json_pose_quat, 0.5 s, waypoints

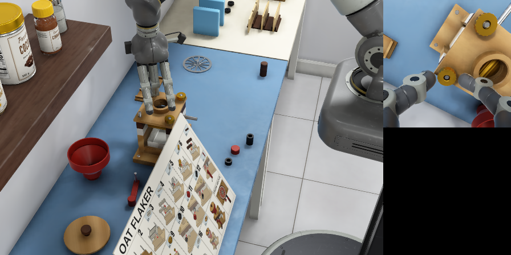R 648 29 178, -1 1 -100, -59 80 1, 30, tips 0 -28 176, 30 125 156, 0 26 178, -30 125 157. Base. Camera 89 1090 1098, 28 -68 -67, -93 -38 -1
{"arm": {"position": [0.648, 0.029, 0.178], "rotation": [0.002, 0.313, -0.950, -0.005], "gripper": 0.030, "thumb": [0.000, -0.028, 0.176], "index": [0.030, 0.125, 0.156], "middle": [0.000, 0.026, 0.178], "ring": [-0.030, 0.125, 0.157]}, "base": [0.000, 0.000, 0.000]}

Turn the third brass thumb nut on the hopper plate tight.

{"arm": {"position": [0.648, 0.029, 0.173], "rotation": [0.006, 0.640, -0.769, -0.006], "index": [0.030, 0.126, 0.156], "ring": [-0.030, 0.125, 0.156]}}
